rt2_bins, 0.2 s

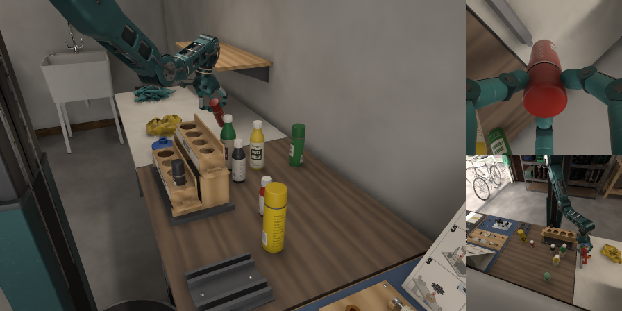R 467 423 210, 35 40 -85, 75 42 51, 36, tips 0 -26 151, 23 13 151, -23 13 152. Base. Camera 215 -741 619, 24 85 -47, 96 -28 -1

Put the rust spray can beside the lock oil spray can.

0 128 128 128 128 128 128 218 128 128 128 128 128 128 128 128 128 80 128 128
